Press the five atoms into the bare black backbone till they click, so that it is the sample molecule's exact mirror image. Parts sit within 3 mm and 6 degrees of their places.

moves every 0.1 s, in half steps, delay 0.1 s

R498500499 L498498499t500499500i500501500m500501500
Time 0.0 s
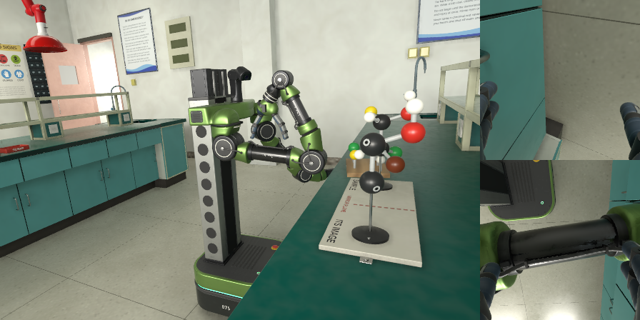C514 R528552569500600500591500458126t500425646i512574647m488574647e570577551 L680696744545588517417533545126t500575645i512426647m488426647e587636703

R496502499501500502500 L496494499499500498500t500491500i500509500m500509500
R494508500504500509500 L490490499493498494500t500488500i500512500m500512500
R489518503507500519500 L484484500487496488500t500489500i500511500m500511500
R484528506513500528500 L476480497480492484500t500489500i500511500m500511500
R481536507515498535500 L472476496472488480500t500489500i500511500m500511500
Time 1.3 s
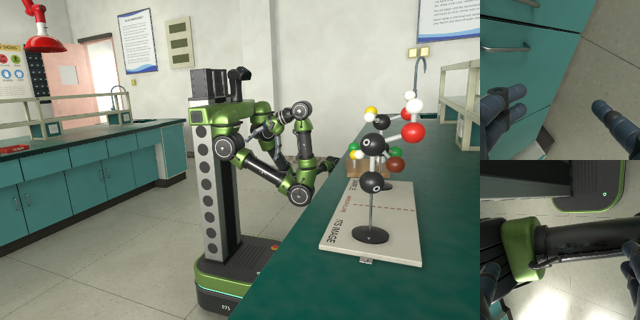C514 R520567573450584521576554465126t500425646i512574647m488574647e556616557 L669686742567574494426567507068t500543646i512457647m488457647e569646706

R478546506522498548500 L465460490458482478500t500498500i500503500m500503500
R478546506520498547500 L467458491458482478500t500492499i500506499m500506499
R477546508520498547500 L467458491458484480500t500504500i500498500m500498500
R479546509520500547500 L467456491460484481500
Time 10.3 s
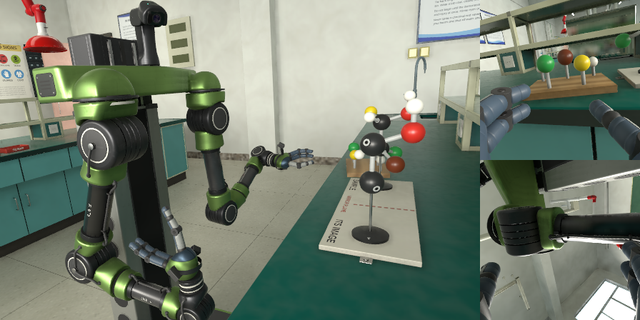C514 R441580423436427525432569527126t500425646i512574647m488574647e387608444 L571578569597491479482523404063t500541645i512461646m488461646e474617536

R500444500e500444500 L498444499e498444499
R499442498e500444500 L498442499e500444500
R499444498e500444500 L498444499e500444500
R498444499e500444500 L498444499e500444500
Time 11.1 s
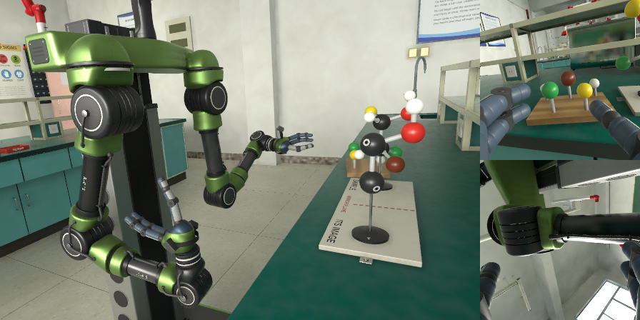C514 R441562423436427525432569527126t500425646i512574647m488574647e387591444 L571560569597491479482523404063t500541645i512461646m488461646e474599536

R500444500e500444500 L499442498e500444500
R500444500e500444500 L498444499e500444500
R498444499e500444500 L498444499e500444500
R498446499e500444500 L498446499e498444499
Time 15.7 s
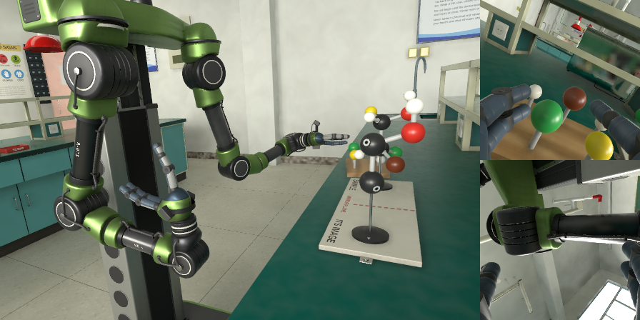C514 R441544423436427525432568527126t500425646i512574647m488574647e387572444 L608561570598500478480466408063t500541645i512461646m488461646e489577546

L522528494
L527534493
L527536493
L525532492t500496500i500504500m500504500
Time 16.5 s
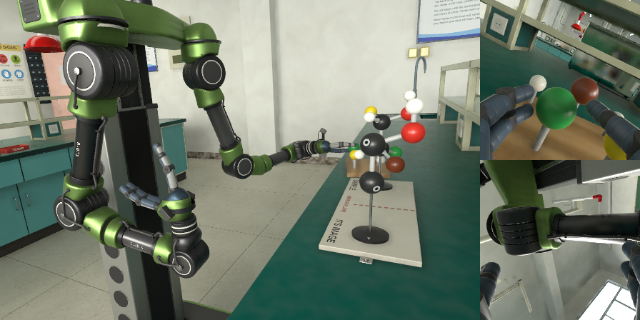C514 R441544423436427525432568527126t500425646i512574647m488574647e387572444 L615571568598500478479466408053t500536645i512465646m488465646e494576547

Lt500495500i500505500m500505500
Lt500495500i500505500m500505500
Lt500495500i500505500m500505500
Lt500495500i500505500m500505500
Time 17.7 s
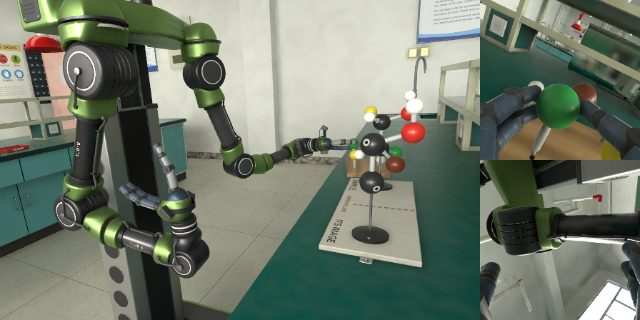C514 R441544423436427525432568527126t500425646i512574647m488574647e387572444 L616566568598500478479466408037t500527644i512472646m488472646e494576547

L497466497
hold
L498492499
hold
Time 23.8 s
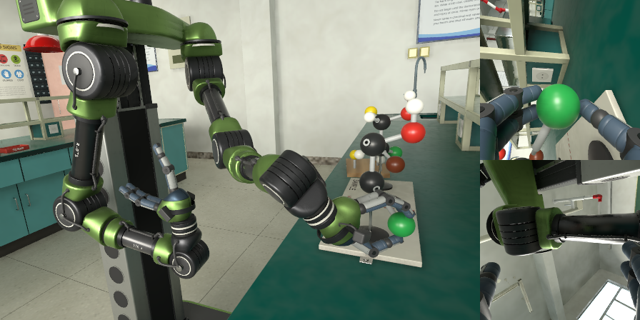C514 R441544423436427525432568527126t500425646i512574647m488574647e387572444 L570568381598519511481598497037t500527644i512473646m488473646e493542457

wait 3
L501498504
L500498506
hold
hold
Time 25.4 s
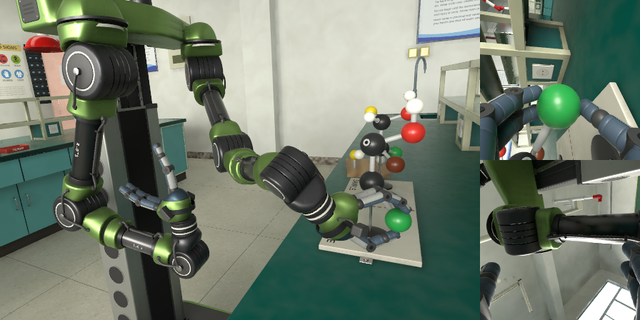C514 R441544423436427525432568527126t500425646i512574647m488574647e387572444 L570566385597519512481598497037t500527645i512473646m488473646e492545460

L500490521
L500490521
L499492520
L499492518
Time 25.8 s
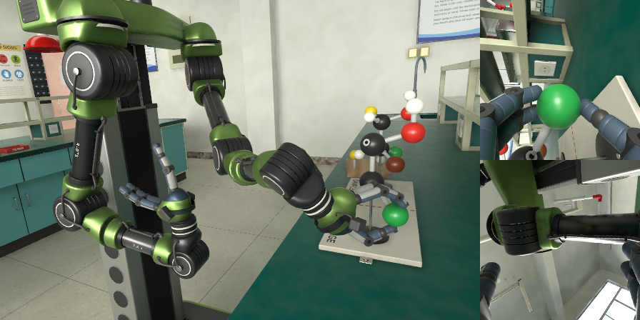C514 R441544423436427525432568527126t500425646i512574647m488574647e387572444 L570565388597519512481598498037t500527645i512473646m488473646e492548462

L498494516
L498494516
L500492516
hold
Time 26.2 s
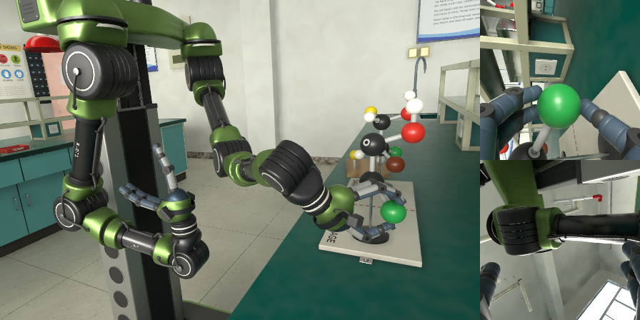C514 R441544422436427525432568527126t500425646i512574647m488574647e387572444 L570565389597519512481598498037t500528645i512473646m488473646e492550464

hold
L499496510
R499498504
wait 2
L499496512
L498494514
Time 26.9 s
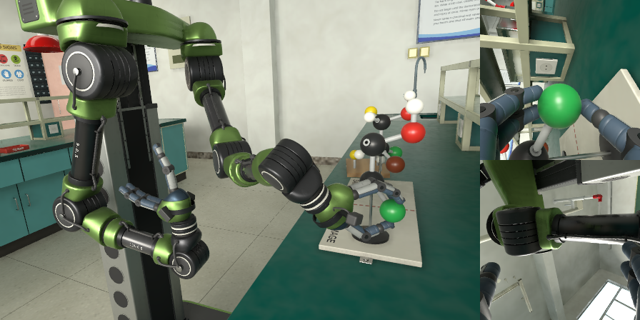C514 R441544422436427525432568527126t500425646i512574647m488574647e387572444 L570564390597519512481598498037t500528645i512474646m488474646e492550465

L499494518
L499492520
L500492523t500475492i500519494m500519494
L500492523
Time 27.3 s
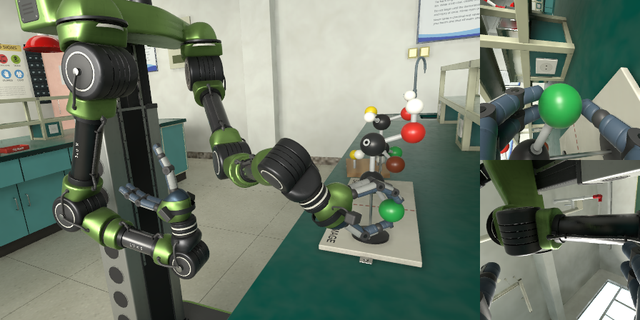C514 R441544422436427525432568527126t500425646i512574647m488574647e387572444 L570564391597519512481598498037t500529645i512474646m488474646e491551465

hold
Lt500473490m500518494
L501496511
L500498506
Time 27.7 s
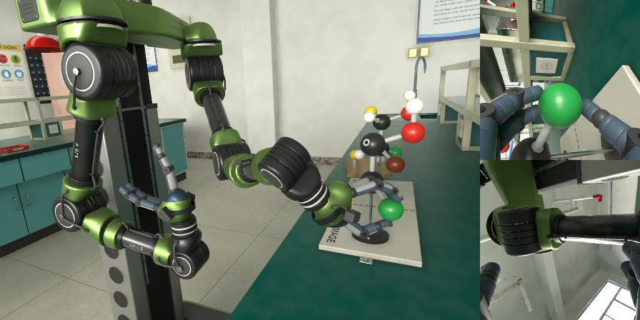C514 R441544422436427525432568527126t500425646i512574647m488574647e387572444 L570564391597519511481598498037t500529645i512474646m488475646e491552466

L500498500
L501500498
L501500498
hold
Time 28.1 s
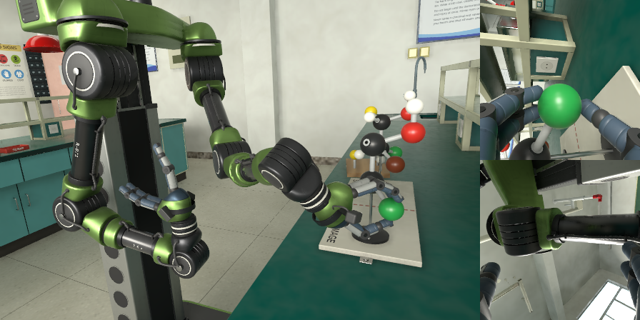C514 R441544423436427525432568527126t500425646i512574647m488574647e387572444 L570564391597519512481598498037t500528645i512474646m488474646e491551465

hold
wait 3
Lt500487497i500510498m500510498
L499498502t500501500i500501500m500501500
Lt500502500i500499500m500499500
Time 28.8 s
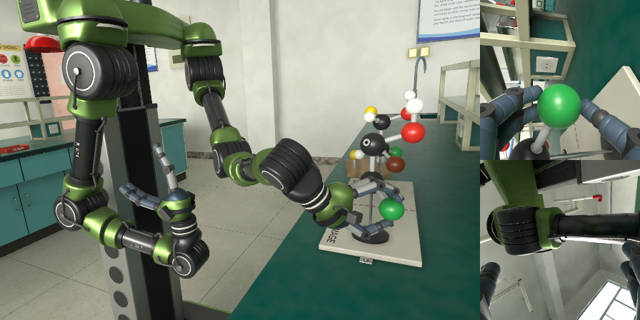C514 R441544423436427525432568527126t500425646i512574647m488574647e387572444 L570564391597519513481598498038t500528645i512473646m488473646e492550465

L496498501t500503500i500498500m500498500
L486498492t500503500i500497500m500497500
L471498484t500507500i500491500m500492500
L458490478498500499500t500509500i500490500m500488500
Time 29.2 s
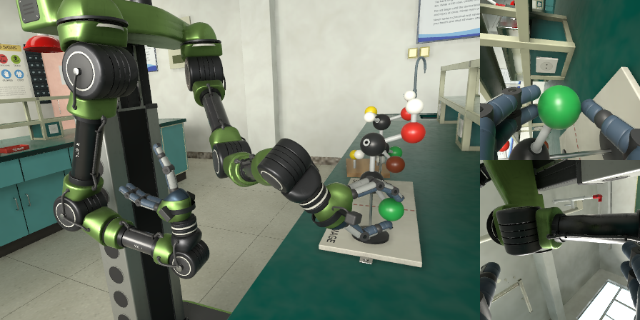C514 R441544422436427525432568527126t500425646i512574647m488574647e387572444 L569564390597519512481598498045t500532645i512470647m488470647e491550464

L454480477494500498500m500491500
L458454480486502498500m500495500
L466426489478502498500i500498500m500499500
L475398501467504499500
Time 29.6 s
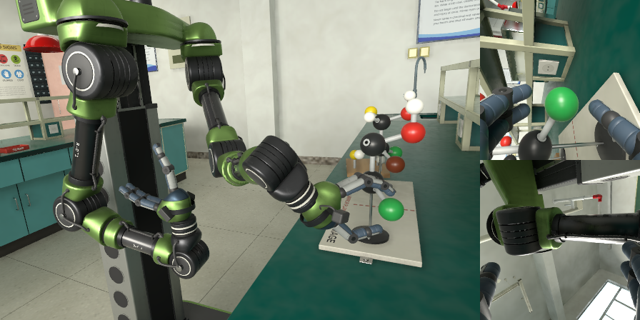C514 R441544422436427525432568527126t500425646i512574647m488574647e387572444 L562559385598519511482598492062t500540645i512461647m488460647e488549462

L483378516459502499500
L494368536454502502500
L504366553451498503500t500497501i500502500m500503500
L514370568451498503500t500496500i500503500
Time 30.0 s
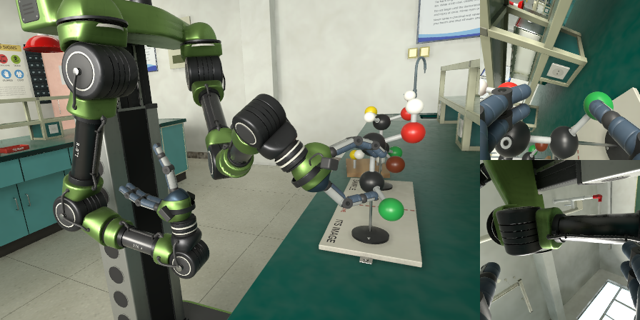C514 R441544423436427525432568527126t500425646i512574647m488574647e387572444 L560542388598521505481594473062t500540645i512461647m488460647e488551464

L521376581451496505500t500498500i500502500
L529386591451494505500t500496500i500504500m500504500
L535394599453494506500t500500501i500501500m500501500
L541400607453494504500t500501500
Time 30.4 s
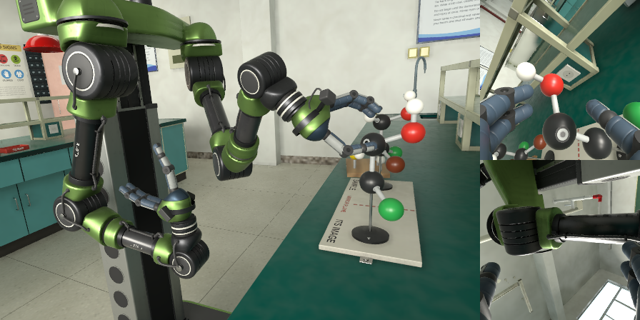C514 R441544423436427525432568527126t500425646i512574647m488574647e387572444 L564520402597526500479581445054t500536645i512464647m488464647e493553468

L546408612456494502500i500499500
L549416617458492501500
L550424620462492502500
L551430622465490501500
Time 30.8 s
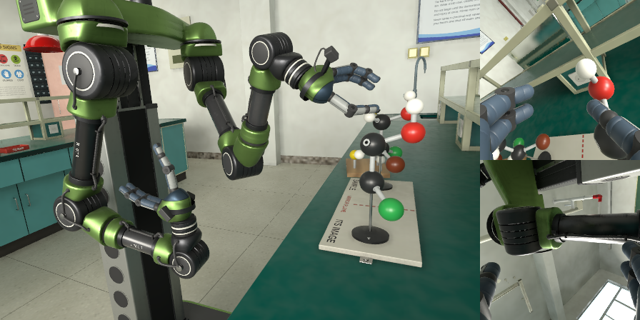C514 R441544423436427525432568527126t500425646i512574647m488574647e387572444 L572506420596527497480565427057t500538645i512464647m488464647e501554473

L553436624467490499500
L554442627469490498500
L554448629474490497500
L553454631476490496500
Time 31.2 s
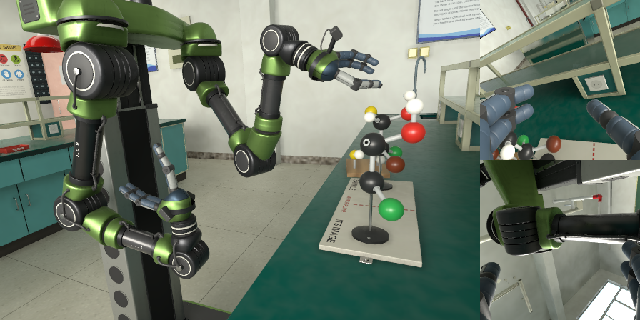C514 R441544423436427525432568527126t500425646i512574647m488574647e387572444 L579498437596526497483553417057t500538645i512464647m488464647e508554477

L552460635479488494500
L550468636481488493500
L547474637485488494500
L545480639487488494500
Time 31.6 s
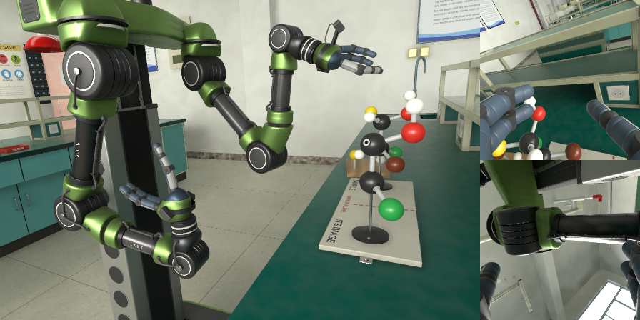C514 R441544423436427525432568527126t500425646i512574647m488574647e387572444 L588491458597523500490543410057t500538645i512464647m488464647e518554486

L544488641489486495500
L542496642490486497500
L538502641492486498500
L534510642494488498500
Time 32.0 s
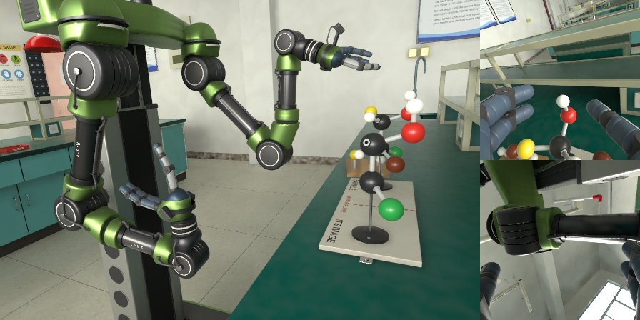C514 R441544423436427525432568527126t500425646i512574647m488574647e387572444 L595490481598521506497537407057t500538645i512464647m488464647e526556500

L530518641496488501500
L525530642497488503500
L522536639497490503500
L516548637496492505500
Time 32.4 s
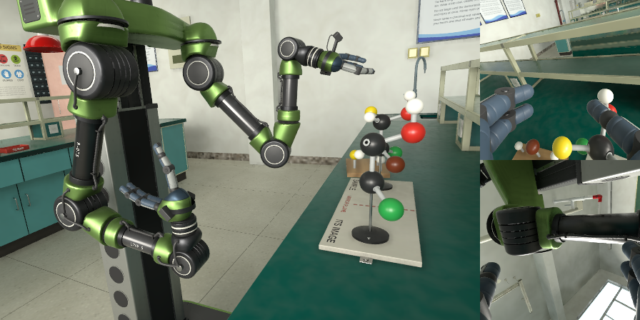C514 R441544423436427525432568527126t500425646i512574647m488574647e387572444 L601494507597522512503535406057t500538645i512464647m488464647e528559520

L513556634495494505500
L508568629492496508500
L503578623490498508500
L496590613488502507500
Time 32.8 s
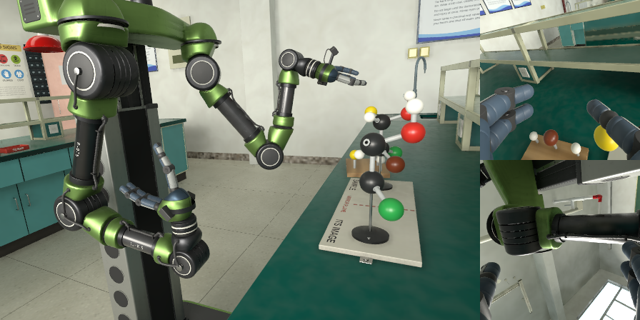C514 R441544423436427525432568527126t500425646i512574647m488574647e387572444 L603503525596526513505532405057t500538645i512464647m488464647e523564531

L490600605484504506500
L486612589479508502500
L483622576473510499500
L484632558471510492500
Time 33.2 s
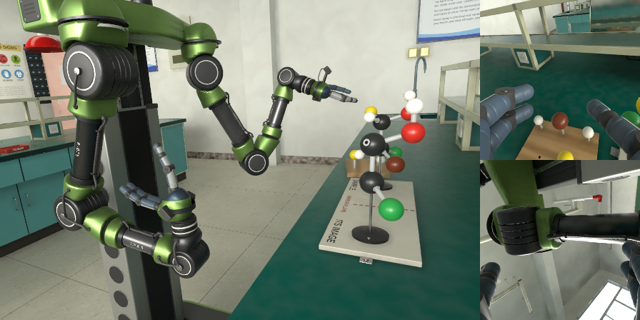C514 R441544423436427525432568527126t500425646i512574647m488574647e388572444 L601522543595530506500521402057t500538645i512464647m488464647e503574542

L484638541470508488500
L490642522471504484500
L495642509475500485500
L502632499483498487500
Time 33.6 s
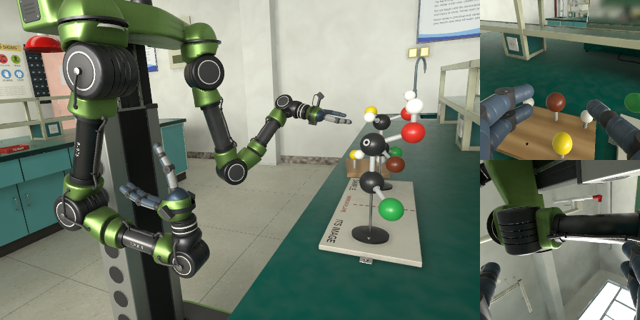C514 R441544423436427525432569527126t500425646i512574647m488574647e388572444 L600544548597523498497505400057t500538645i512464647m488464647e482580536

L506616493489498489500
L509590490494498492500
L507566489497498495500
L504538493
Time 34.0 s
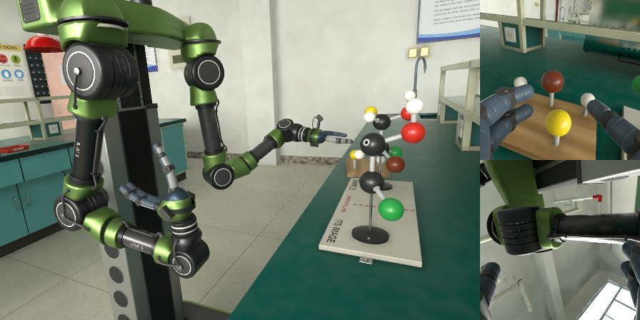C514 R441544423436427525432568527126t500425646i512574647m488574647e388572444 L601561547598518498498500400057t500538645i512464647m488464647e473581532

hold
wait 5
L499498498
hold
hold
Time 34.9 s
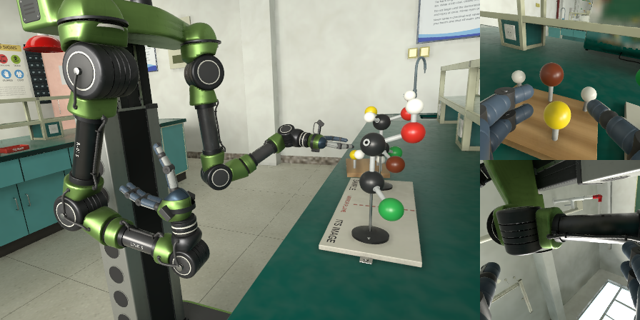C514 R441544423436427525432568527126t500425646i512574647m488574647e388572444 L602563546598517499499500400057t500538645i512464647m488464647e472581531

hold
hold
L504508499
L513520499
L521532500
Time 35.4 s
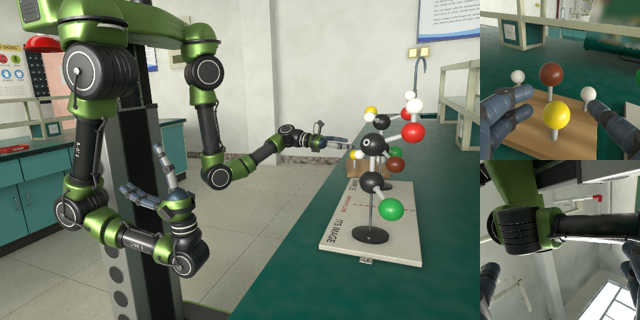C514 R441544423436427525432568527126t500425646i512574647m488574647e388572444 L602564546598517499499500400057t500538645i512464647m488464647e472581531

L525538501
L525538501
L521534498t500496500i500504500m500504500
L519530499t500495500i500505500m500505500
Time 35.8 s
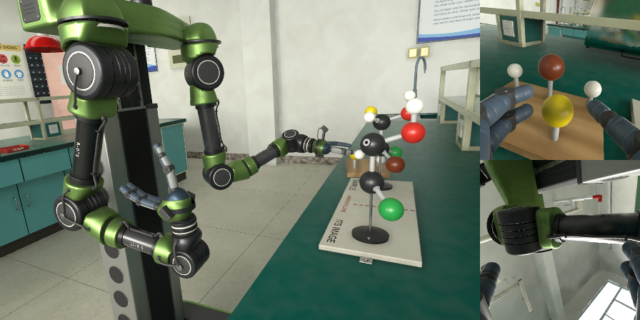C514 R441544423436427525432568527126t500425646i512574647m488574647e388572444 L607570546598517499499500400056t500537645i512464647m488464647e474581532

L517524498t500495500i500505500m500505500
L510516501t500495500i500505500m500505500
Lt500495500i500505500m500505500
L500502500t500495500i500505500m500505500
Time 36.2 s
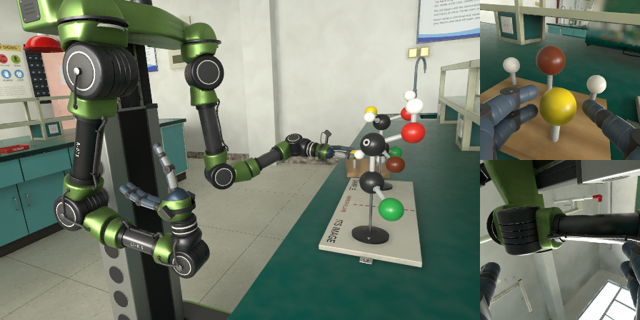C514 R441544423436427525432568527126t500425646i512574647m488574647e388572444 L609573546598517499499500400045t500532645i512470647m488470647e475581533

Lt500495500i500505500m500505500
Lt500495500i500505500m500505500
Lt500495500i500505500m500505500
Lt500499500i500501500m500501500
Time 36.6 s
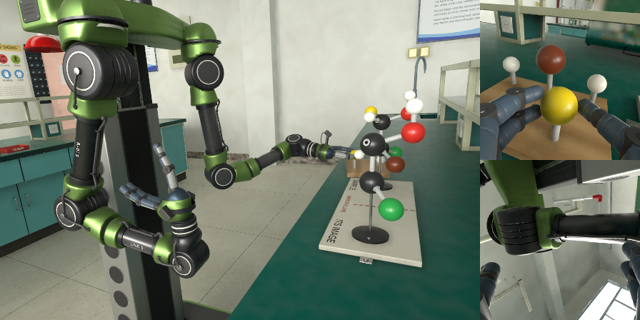C514 R441544423436427525432568527126t500425646i512574647m488574647e388572444 L609574546598517499499500400035t500527646i512475647m488475647e476581533

Lt500491497i500507498m500507498
L498488499t500481493i500514495m500515495
L498476499t500474489i500520493m500520493
L498462499t500476490m500520493
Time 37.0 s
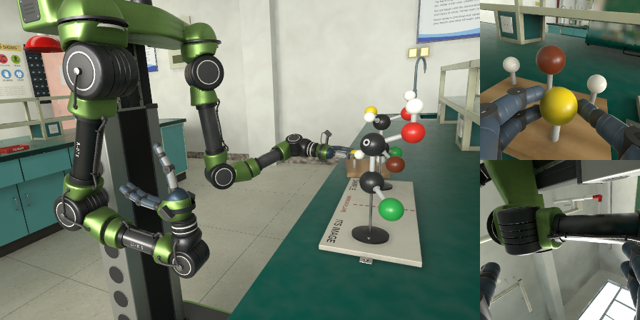C514 R441544423436427525432568527126t500425646i512574647m488574647e388572444 L609573546598517499499500400031t500524644i512476646m488476646e476581533

L498454499i500520493m500521493
L498452499t500477491
L498454499
L498466501
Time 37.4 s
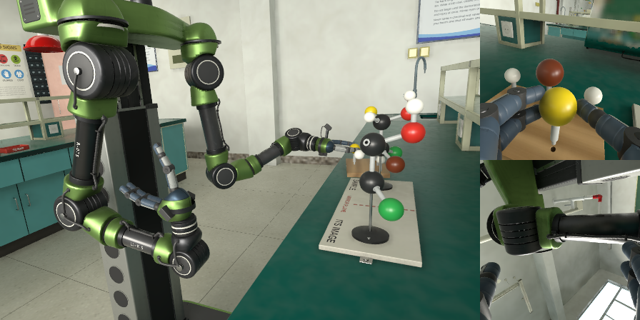C514 R441544423436427525432568527126t500425646i512574647m488574647e388572444 L609566546598518499499500400031t500524644i512476646m488475646e477580533

hold
hold
hold
hold
L500482500501500498500
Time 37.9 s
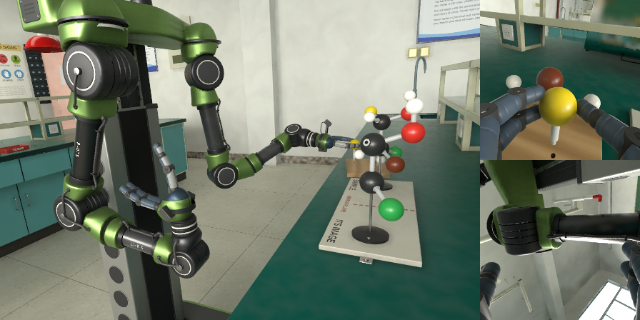C514 R441544423436427525432568527126t500425646i512574647m488574647e388572444 L609563546598517499499500400031t500524644i512476646m488475646e478580534

L499460502501500496500
L501428502504502493500
L501404502505504489500
L502380499511506484500
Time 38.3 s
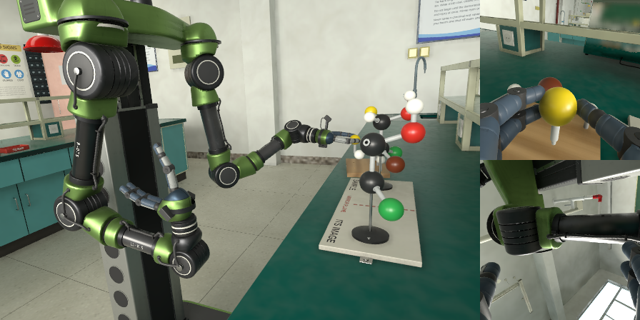C514 R441544423436427525432568527126t500425646i512574647m488574647e388572444 L609555546599514498498502400031t500524644i512476646m488475646e481580535

L504366493514508481500
L502356484518510478500
L500356477521512477500
L499356466523512475500
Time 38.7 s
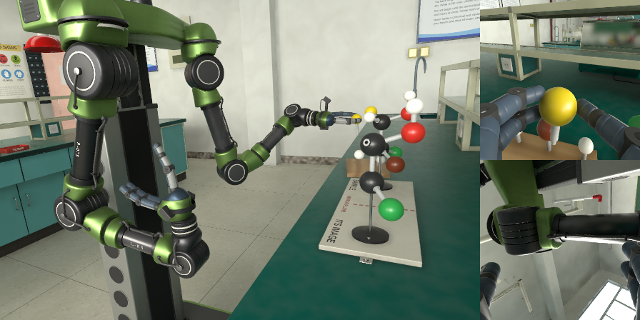C514 R441544423436427525432568527126t500425646i512574647m488574647e388572444 L610533544600504494494511401031t500524644i512476646m488475646e490578539

L495358457526514474500
L492362446528514474500
L489368435530516473500
L484378423530516475500
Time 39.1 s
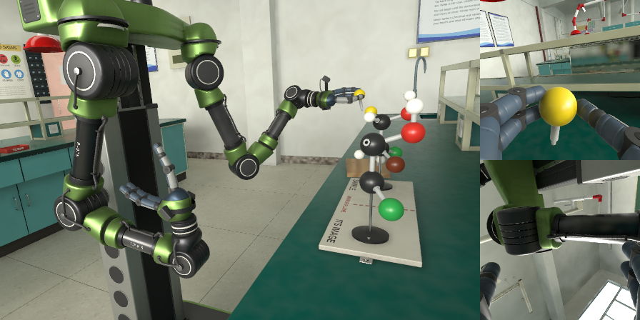C514 R441544423436427525432568527126t500425646i512574647m488574647e388572444 L609510536599492486489527404031t500524644i512476646m488476646e502574542

L479386411530516475500
L474398398532518476500
L469412386531518477500
L465426378531518479500
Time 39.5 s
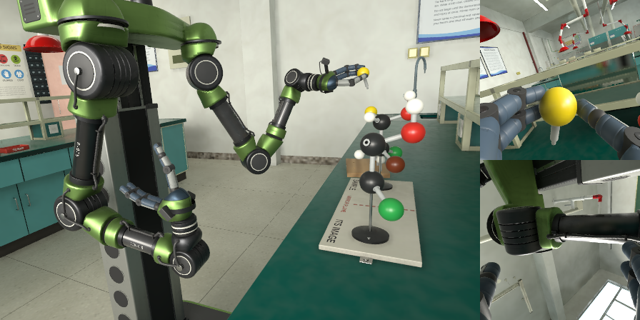C514 R441544423436427525432568527126t500425646i512574647m488574647e388572444 L607495523596483476486543411031t500524644i512476646m488476646e511571541

L460442373528518483500
L456456367525518484500
L452466364523520485500
L448480363522520489500
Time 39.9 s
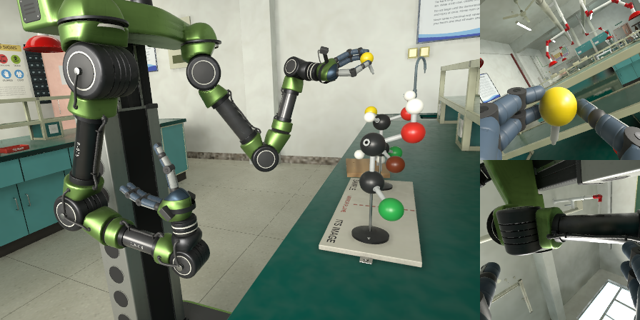C514 R441544423436427525432568527126t500425646i512574647m488574647e388572444 L601486502591478464482557420031t500524644i512476646m488476646e519567535

L446488365521518491500
L444500364518518495500
L442506366518518497500
L437514367517518498500
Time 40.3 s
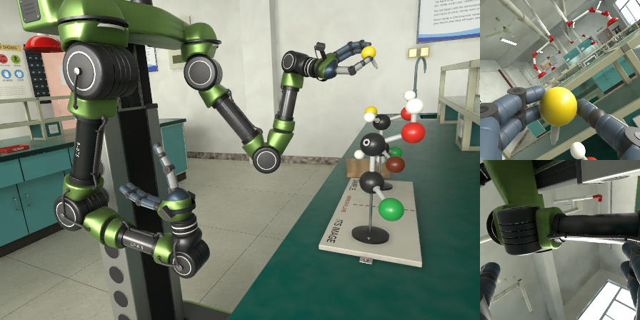C514 R441544423436427525432568527126t500425646i512574647m488574647e387572444 L593484480586479453477567429031t500524644i512476646m488476646e521565524

L437520368517518498500
L434528372517518498500
L433534374516518500500t500478492i500521493m500521492
L430540377518518501500
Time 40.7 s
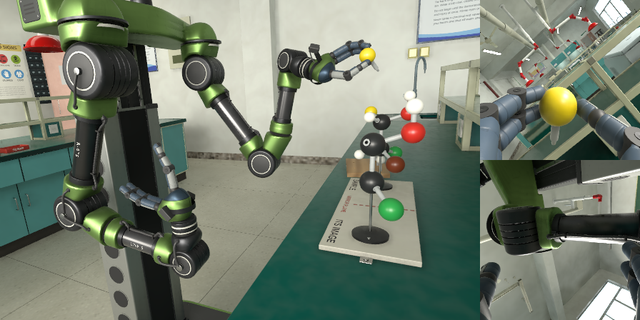C514 R441544423436427525432568527126t500425646i512574647m488574647e387572444 L582489456580484442471574439031t500524644i512476646m488476646e516566510

L430544377520516503500
L429548381520514501500
L429552383522514502500
L427554387523514500500
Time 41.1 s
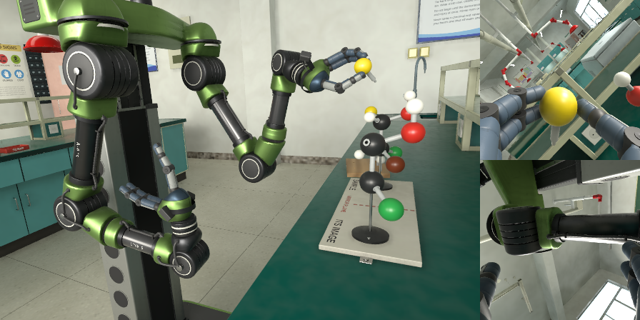C514 R441544423436427525432568527126t500425646i512574647m488574647e387572444 L572495438576491435466579449031t500524644i512476646m488476646e511566503

L427558389525512501500
L426562391526512497500
L426568392526510495500
L429572395527510491500
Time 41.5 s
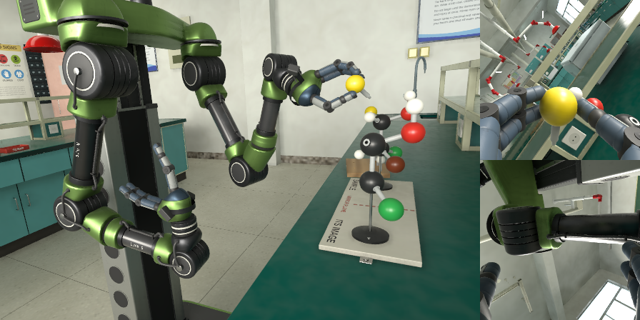C514 R441544423436427525432568527126t500425646i512574647m488574647e387572444 L561505420571499430464585462031t500524644i512476646m488476646e503567495

L432578400526508488500
L444580416523506485500
L456580432519506484500
L473570455
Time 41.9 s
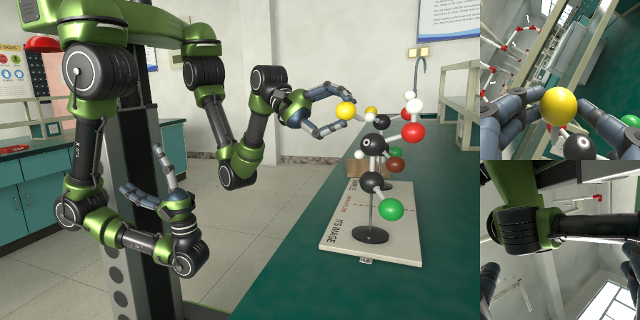C514 R441544423436427525432568527126t500425646i512574647m488574647e387572444 L550520402568505427469592477031t500524644i512476646m488476646e492570492

L487556473508504492500
L494536490
L497518497
hold
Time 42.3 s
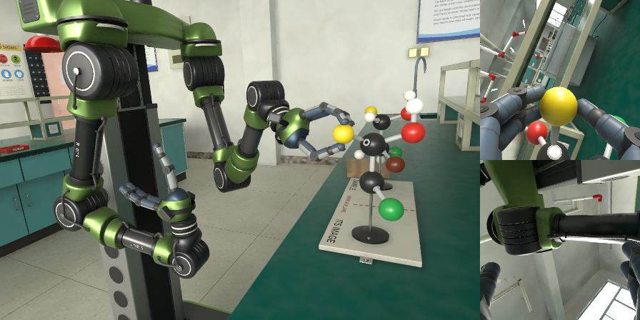C514 R441544423436427525432568527126t500425646i512574647m488574647e388572444 L549527399567506426472594481031t500524644i512476646m488476646e489571494

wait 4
L499498504
L498498506
hold
hold
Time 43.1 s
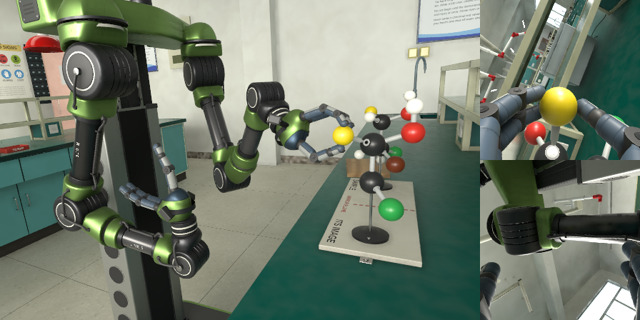C514 R441544423436427525432568527126t500425646i512574647m488574647e388572444 L549527399567506426472594482031t500524644i512476646m488476646e489571494

hold
L504500507
L509500511498500501500
L513502514
